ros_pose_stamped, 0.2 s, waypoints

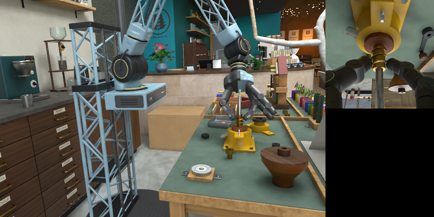R 568 -188 116, 3 -50 -86, 100 -2 4, 23, tips 0 -25 175, 30 109 170, 0 21 177, -30 111 168. Camera 544 -1109 349, -28 94 -21, 96 27 -6
pose: {position: {x: 0.5682, y: -0.1879, z: 0.1160}, orientation: {x: 0.692, y: 0.673, z: -0.171, w: 0.196}}
gripper: {position: 0.0226}
thumb: {thumb_x: 0.0000, thumb_y: -0.0251, thumb_z: 0.1753}
index: {index_x: 0.0303, index_y: 0.1091, index_z: 0.1695}
middle: {middle_x: 0.0000, middle_y: 0.0208, middle_z: 0.1773}
ring: {ring_x: -0.0303, ring_y: 0.1107, ring_z: 0.1683}

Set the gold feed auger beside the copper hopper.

pose: {position: {x: 0.5683, y: -0.1879, z: 0.1273}, orientation: {x: 0.692, y: 0.673, z: -0.172, w: 0.196}}
gripper: {position: 0.0077}
thumb: {thumb_x: 0.0000, thumb_y: -0.0131, thumb_z: 0.1711}
index: {index_x: 0.0303, index_y: 0.1096, index_z: 0.1698}
middle: {middle_x: 0.0000, middle_y: 0.0011, middle_z: 0.1693}
ring: {ring_x: -0.0303, ring_y: 0.1036, ring_z: 0.1725}
